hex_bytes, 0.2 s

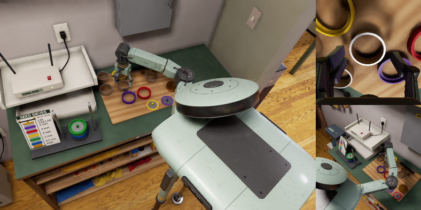R -100 1107 982, 0 100 -1, 92 0 -38, 87. Base. Camera 1975, 8 80 59, 99 -11 0

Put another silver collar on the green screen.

81A7F981C7F68067FF460800800800
